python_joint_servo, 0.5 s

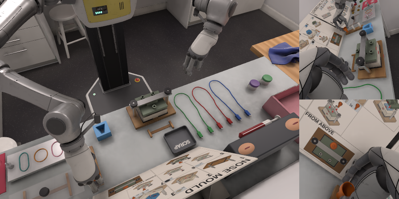R joints 71 59 -83 92 51 -50 66, 777 -282 57, 0 0 -100, 100 1 0, 25, tips 15 29 134, 26 69 136, 7 71 135, -11 46 60. L joints 43 56 -24 126 80 -81 5, 568 192 174, 0 0 -100, -51 86 0, 39, tips 14 -23 134, 25 -79 135, 6 -78 135, -11 -44 71. Torso joints 678. Base. Camera 1002 -201 716, -53 26 -81, 42 91 1
right.servo_j([1.239, 1.021, -1.456, 1.599, 0.898, -0.872, 1.145])
right.gripper.move(0.025)
right.move_thumb(0.015, 0.029, 0.134)
right.move_index(0.026, 0.069, 0.136)
right.move_middle(0.007, 0.071, 0.135)
right.move_ring(-0.011, 0.046, 0.060)
left.servo_j([0.749, 0.984, -0.422, 2.207, 1.396, -1.411, 0.091])
left.gripper.move(0.039)
left.move_thumb(0.014, -0.023, 0.134)
left.move_index(0.025, -0.079, 0.135)
left.move_middle(0.006, -0.078, 0.135)
left.move_ring(-0.011, -0.044, 0.071)
torso.move(0.678)
base.move(0.000, 0.000, 0.000)

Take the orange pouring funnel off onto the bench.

right.servo_j([1.241, 1.023, -1.456, 1.599, 0.906, -0.867, 1.133])
right.gripper.move(0.029)
right.move_thumb(0.015, 0.026, 0.134)
right.move_index(0.026, 0.071, 0.136)
right.move_middle(0.007, 0.072, 0.135)
left.move_index(0.025, -0.078, 0.136)
left.move_middle(0.006, -0.079, 0.135)
